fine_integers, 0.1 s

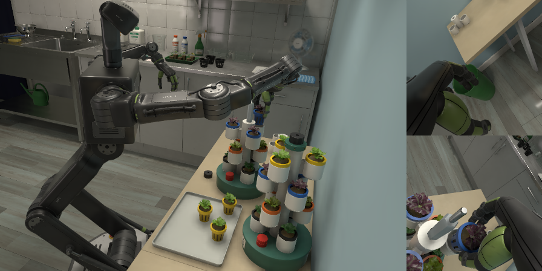R 562 -45 313, -1 0 -100, -25 97 1, 46, tips 16 15 124, 24 76 125, 6 76 125, -10 43 56, -22 42 50. L 205 538 212, 0 0 -100, -86 50 0, 62, tips 15 -9 125, 24 -85 125, 6 -85 125, -10 -40 66, -21 -39 59. Base. Camera 216 -1107 734, 11 89 -44, 99 -10 6
56178,-4485,31341,4026,-31098,-68,4583,1586,1522,12420,2385,7646,12523,617,7564,12536,-1040,4338,5561,-2198,4203,5049,20487,53800,21225,-15621,27230,-23,6161,1503,-851,12451,2365,-8496,12543,588,-8529,12516,-985,-4008,6619,-2102,-3943,5942,0,0,0

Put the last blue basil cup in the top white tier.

55942,-4005,29984,4042,-31191,5,3084,1625,2732,12244,2349,7018,12457,617,7044,12424,-1062,4369,5541,-2157,4199,5046,20482,53814,21218,-15621,27227,-20,6180,1514,-796,12451,2363,-8582,12542,584,-8518,12516,-991,-4005,6595,-2073,-3940,5939,11,16,-2
